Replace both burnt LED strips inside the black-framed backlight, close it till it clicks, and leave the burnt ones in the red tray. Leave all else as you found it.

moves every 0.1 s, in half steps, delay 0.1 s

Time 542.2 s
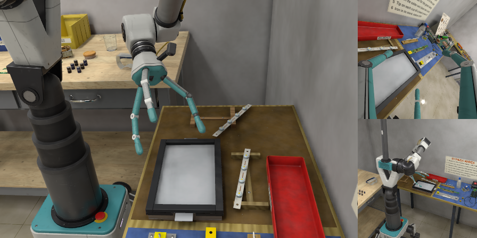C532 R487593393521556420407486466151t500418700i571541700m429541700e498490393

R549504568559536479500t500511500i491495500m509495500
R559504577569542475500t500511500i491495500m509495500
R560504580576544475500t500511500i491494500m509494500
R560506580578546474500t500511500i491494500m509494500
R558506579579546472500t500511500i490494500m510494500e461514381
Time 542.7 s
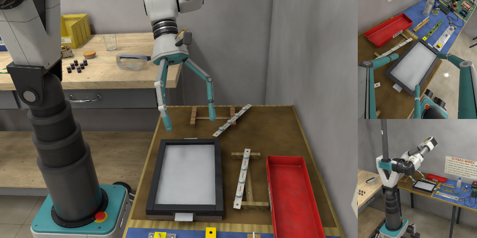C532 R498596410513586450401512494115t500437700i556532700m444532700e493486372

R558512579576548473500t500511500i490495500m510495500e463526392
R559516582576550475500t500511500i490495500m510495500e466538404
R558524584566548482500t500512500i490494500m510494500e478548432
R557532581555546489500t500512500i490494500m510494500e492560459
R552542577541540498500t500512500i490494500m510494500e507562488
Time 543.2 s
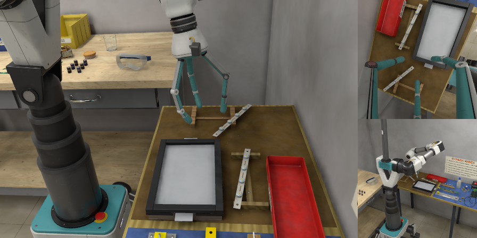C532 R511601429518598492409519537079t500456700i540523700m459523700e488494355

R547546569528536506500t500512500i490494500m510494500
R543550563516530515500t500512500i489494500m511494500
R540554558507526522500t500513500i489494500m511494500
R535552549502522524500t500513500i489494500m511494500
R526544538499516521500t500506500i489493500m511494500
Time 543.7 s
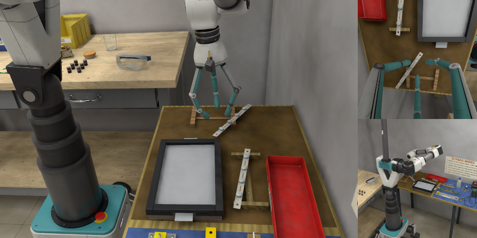C532 R520612443506600501419505559040t500476700i524514700m476514700e493506363

R516526525499510515500t500505500i495497500m505497500
R506512513i496497500m504497500
Rt500509498i493496497m507495497
Rt500501500i498499500m502499500
hold
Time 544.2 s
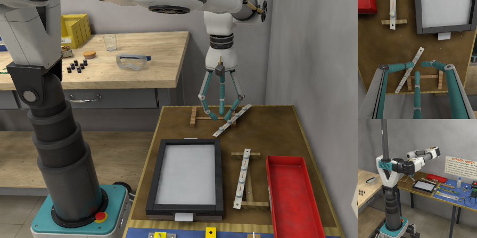C532 R521616446500600500422500562018t500485699i514508698m486508698e495511367

hold
hold
hold
R497496503
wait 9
R504506501
R507516503
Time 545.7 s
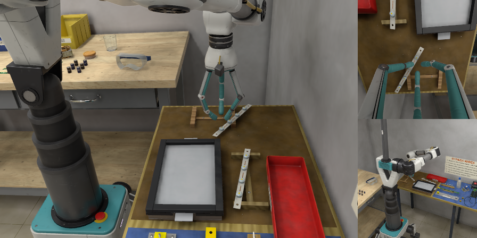C532 R521616446500600500422500562023t500482700i516509700m484509700e495510367

R512528502
R511532504
R507530503
R501524503
R500514500
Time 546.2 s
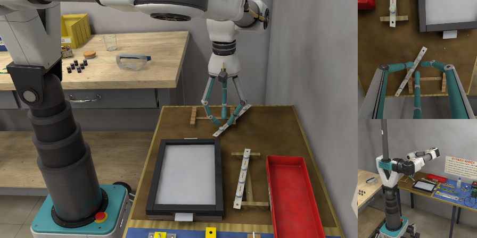C532 R523622446500600500422500562023t500482700i516509700m484509700e496515369

hold
hold
hold
Rt500504500i497498500m503498500
Rt500506500i495497500m505497500
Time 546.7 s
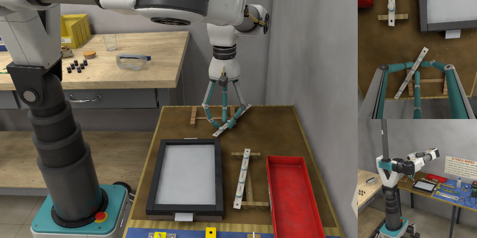C532 R524623446500600500422500562022t500483700i515509700m485509700e496515369

Rt500506500
Rt500506500i495497500m505497500
Rt500502499i498498499m502499499
Rt500505498i495496498m504497498
Rt500505498i494497498m505496498
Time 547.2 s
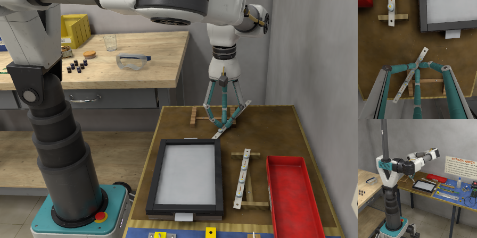C532 R524623446500600500422500562009t500489699i509505699m490506699e496515369

hold
hold
hold
R499488502
R499478502
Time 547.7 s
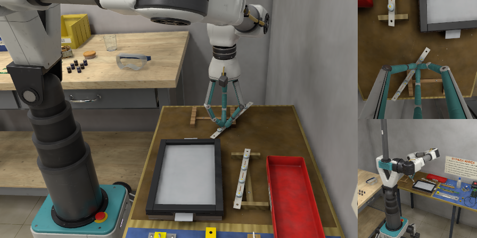C532 R524623446500600500422500562004t500491699i504503698m492507699e496515369

R500464500
R502458494500504500500
R519460473500520500500
R533470446500540500500
R548482424500554500500
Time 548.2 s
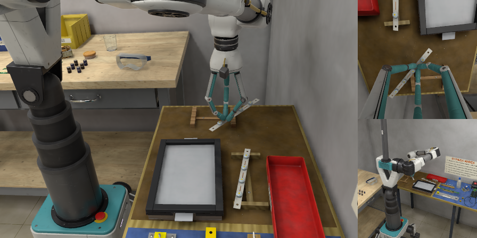C532 R526616442500600500428500569003t500491699i504503698m492507699e494511365

R553496415500560500500e480496452
R545518431498548499500
R528540455498532499500
R512548479498516499500
R505542493
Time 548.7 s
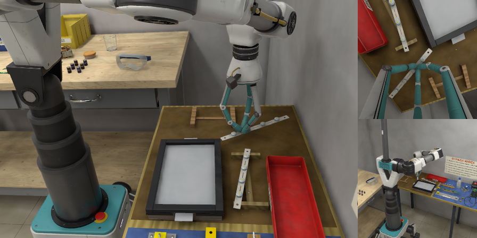C532 R534620429500600500452500588003t500491699i504503698m492507699e492513359

R500526500
hold
hold
hold
hold
R501498503499494502500
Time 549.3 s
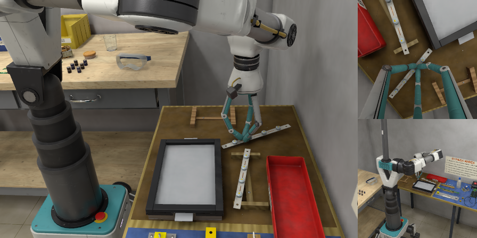C532 R534624429500600500453500588003t500491699i504503698m492507699e492515359

R504500501499488504500
R506502502497480507500
R506506500496476511500
R506508502496480509500
R504510501
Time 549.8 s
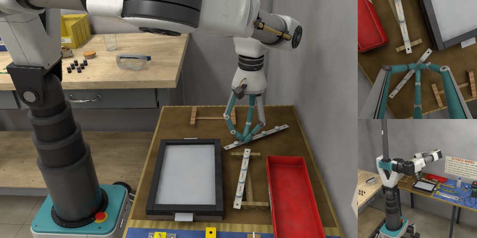C532 R535625428495600498442499582003t500491699i504503698m492507699e493517362

hold
R500502500498498499500
hold
hold
Rm503496499
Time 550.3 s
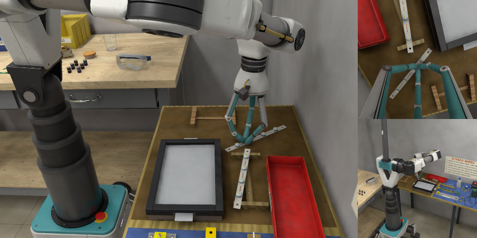C532 R536626428494600497440499580003t500491699i504503698m492507699e494518363

Rt500500499i503501500m501497499
Rt500495500i507504501m496500500
Rt500492501i510505502m493501501
Ri508505502m492502501
Ri506503501m492502501
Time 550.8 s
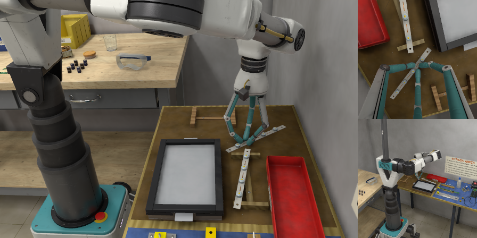C532 R536626428494600497440499580015t500485699i512507699m489507699e494518363

Rt500498500i504503501m493502501
Rt500498500i504502500m494502501
Rt500498500
Rm495502501
Rt500501500i499500500m497501501
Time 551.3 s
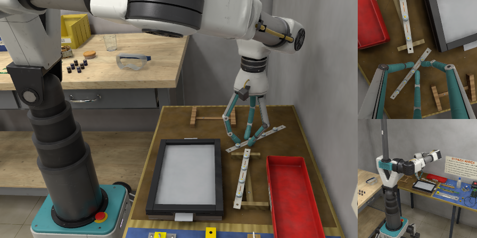C532 R536626428494600497440499580022t500483699i517510699m486508698e494518363

Rt500505499i492496498m505497499
Rt500511496i485492495m512493496
Rt500514495i483490493m517490494
Rt500495502i506503502m495503502
Rt500492503m490503503
Rt500490503m488503504
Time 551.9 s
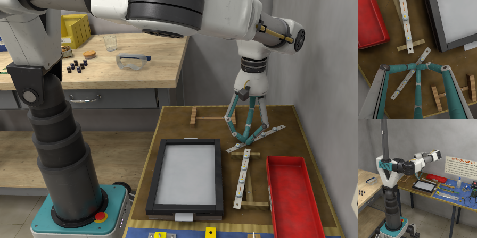C532 R536626428494600497440499580008t500488698i508504697m492506698e494518363

hold
R497494501t500496501m494502502
R499488502t500496501i502501501m492503502
R499470502t500491500i507504500m487507501
R499448502t500489499i511507500m486508500
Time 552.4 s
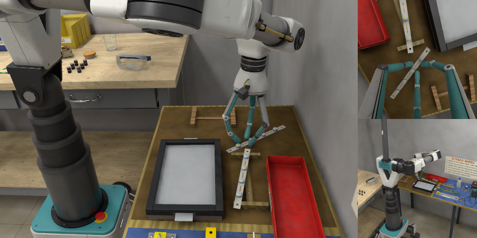C532 R536625428494600497440499580028t500478700i516509700m481510701e494517363

R493422497501492498500t500487499i514508500m489508499
R485406494500480496500t500486499i515509500m489507499
R471412485497458490500t500485500i515509500m489507499
R457430478497436486500t500484500i515509500m486508500
R447456470496420483500t500483500i515509500m485508500e467456445
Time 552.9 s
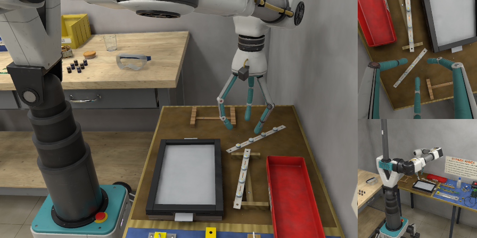C532 R533610426498600496429502571075t500456699i538522699m462522699e490506357

R444472466496412483500t500483500i515509500m485509500e461464438
R444484466495410485500t500483500i515509500m485509500e459474438
R442488466496408488500t500484500i515509500m485509500e454484434
R442492466495408490500t500484500i515508500m485509500e451486432
R445494464496408492500t500483500i515508500m485509500
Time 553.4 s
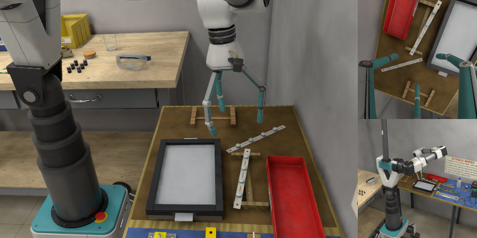C532 R523605419513599497402513515131t500428700i562536700m438536700e482500344

R445496464496408494500t500483500i515508500m485508500
R446500463494408498500t500484500i514508500m486508500
R448502463493408502500t500491500
R449504466494408504500e449502449
R449506466493408508500
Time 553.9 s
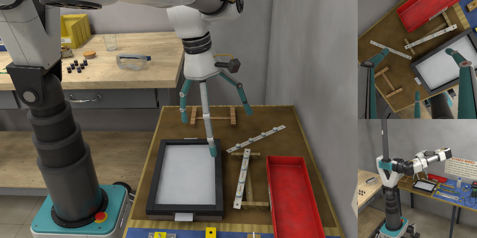C532 R512605412516599503414515451175t500404700i583548700m416548700e471500331

R449508466492408510500
R451508467489408511500
R452510467489410511500
R457510473489420511500e482504485
R462510477491432512500e490498492
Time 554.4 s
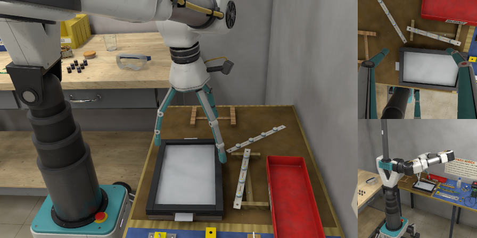C532 R502607404506600505462507408175t500404700i584548700m416549700e464501326

R471506485493450508500e496498499
R480504490495464507500
R489500494497480503500
R493500497
hold
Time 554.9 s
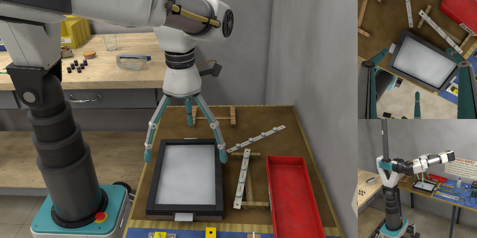C532 R497608401500600502491502400175t500404700i583548700m416549700e464501325

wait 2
Rt500499499i501501499m500500499
Rt500493496i506504496m495503496
Rt500483491i514508490m486508490
Rt500477487i520511486m480512486
Rt500480487i518510486m482511486
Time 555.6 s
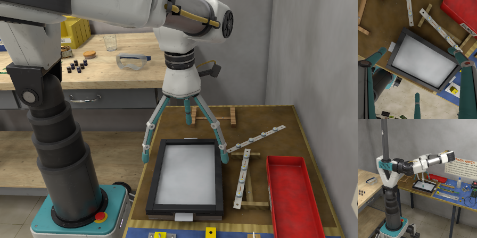C532 R496609401500600501492501400175t500391693i593554693m407554693e464501325

Rt500488492
Ri505503496
hold
hold
R499508502t500506502i495497502m504497502
R499518504t500512506i490494507m509494507
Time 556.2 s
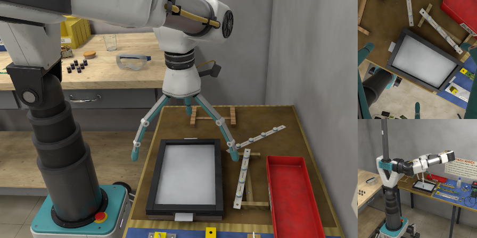C532 R496609401500600501492501400175t500375683i608562682m393562682e464501325

R500528504t500513507i489494508m511493508
R501528503t500511508i490494508m507496505
R501520503t500505504i495497504m505497504
Rt500501500i499499501m501500501
Rt500507503i490494505m511494506
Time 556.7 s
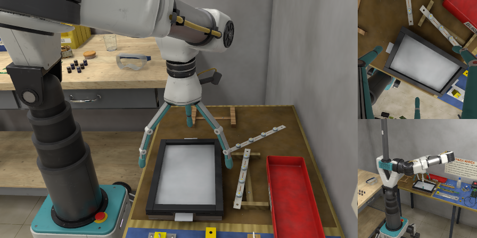C532 R497614401500600501492501400175t500392692i594554692m405555691e466503326

Rt500502501i498499501m501499501
Rt500504502i494497503m506496503
Rt500512504i484491506m516491506
Rt500503501i497498502m504498502
Rt500507503i491495504m510495504
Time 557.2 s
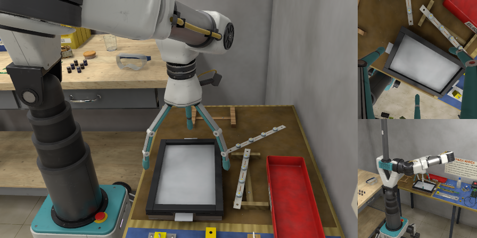C532 R497614401500600501492501400175t500403696i581546698m419547698e466503326

Rt500503503i502501501m499501501
Rt500499502i504502500m496502500
Rt500490497i511507496m488506496
Rt500489494i511506494m489506494
Rm493504496
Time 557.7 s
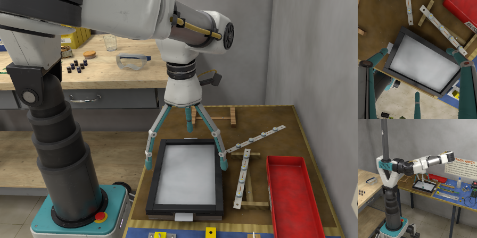C532 R497614401500600501492501400175t500398696i588551697m412551696e466503326

hold
Rt500499500
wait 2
R499506502
R499516502
R499524502
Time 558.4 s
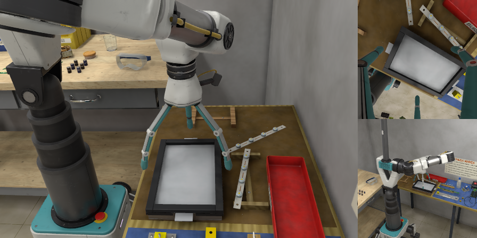C532 R497614401500600501491501400175t500393693i593553693m407553693e466504327

R497528501500498500500
R497526501
R497522501
R499514502
hold
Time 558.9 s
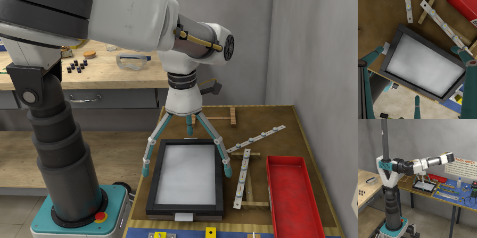C532 R497620401500600501492501400175t500393693i593553693m407553693e467507327

hold
hold
Rt500504502i497499502m503498502
Rt500509505i492496505m508495505
Rt500512506i489494506m511494506
Rt500511504i490494504m510494504
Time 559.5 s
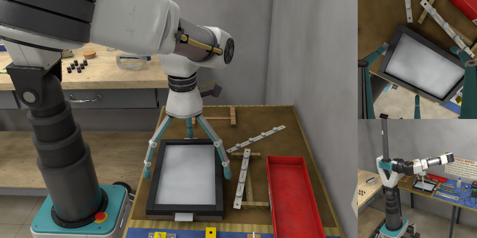C532 R497621401500600501492501400175t500399697i588551696m412550697e467507327

Rt500501500i499500500m501500500
Rt500508502i491495503m510494503
Rt500517505i479488507m522488507
Rt500523506i473484507m528484507
Ri474486507
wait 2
R497492501498500499500
R497484501
R497474501
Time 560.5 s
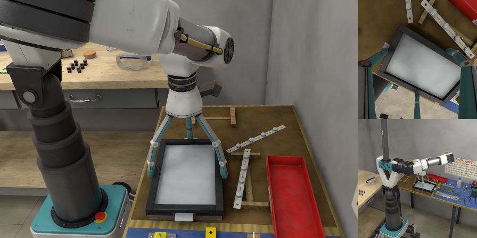C532 R497621401500600502492502400175t500403698i583547699m417547699e467507327

R499466502e491480495
R499464502
R499464502
R497472503
hold
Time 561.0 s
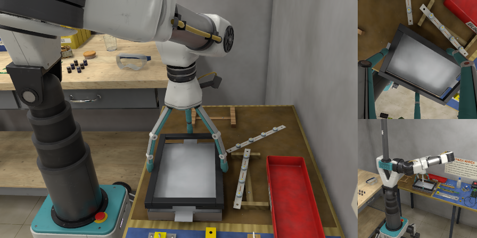C532 R497614401500600501492501400175t500404698i583548699m417547699e466503326

hold
hold
hold
R503498510500506500500
R507498522500514500500
R514496542500528500500
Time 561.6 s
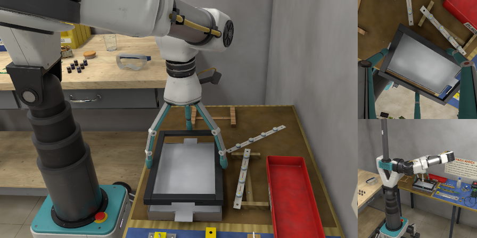C532 R497613402500600501491501400175t500404698i583548699m417547699e466503327

R521496559500540500500
R527496581500558500500e562500562
R534496598500570500500
R538496610500580500500
R541496614500586500500
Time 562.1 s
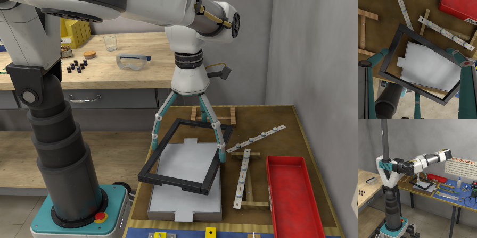C532 R503613416500600501456501410175t500404698i583548699m417548699e480503341

R541496614503590499500
R539496613503590499500e558510596
R538496615503590499500e553508599
R540496615500590500500e549508602
R539496617500590500500e544512604
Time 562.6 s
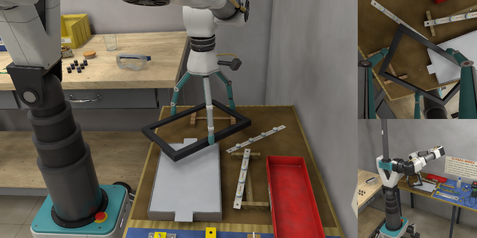C532 R512612439501600501411501454175t500404698i583548699m417548699e493505362

R541502614500586500500e539516606
R534522598503570499500
R525546576503552499500
R514558544501530498500i474487506
R506554519501514498500
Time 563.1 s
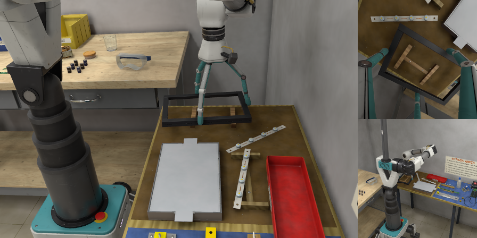C532 R519617460501600501400500505175t500404698i583548699m417548699e499510380

R500540506
R497528501
hold
hold
R499500502t500519505i475487506m525486506
